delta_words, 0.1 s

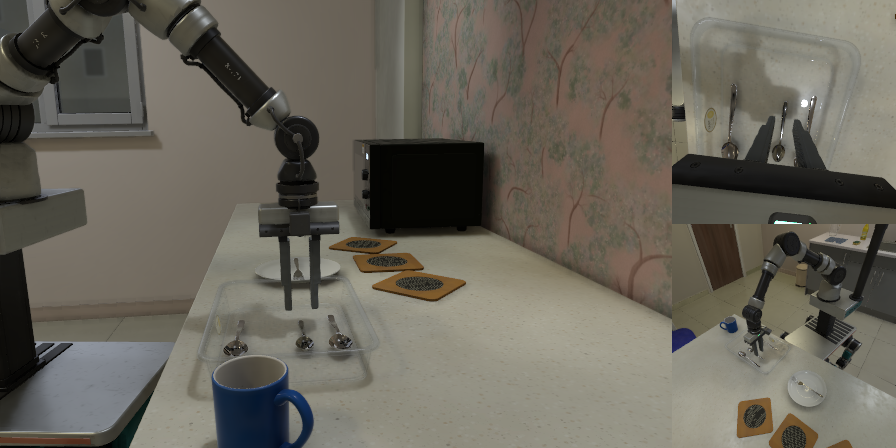R -64 294 843, 0 100 0, 99 0 12, 32. Camera 349, 0 19 98, 100 2 0

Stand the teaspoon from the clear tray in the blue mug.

R down 30
